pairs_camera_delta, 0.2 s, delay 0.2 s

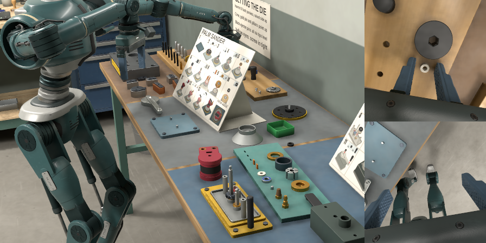R -156 -165 1879, 6 92 39, -40 38 -84, 110. L 205 -254 2628, 11 96 27, -92 20 -33, 30. Base. Camera 832, -6 -92 -39

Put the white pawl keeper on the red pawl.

L: position x=+0 y=+0 z=+0 rotation rx=+0.4 ry=-0.1 rz=+0.1 grip=-30 | base forward=+0 left=+0 turn_left=+0.0
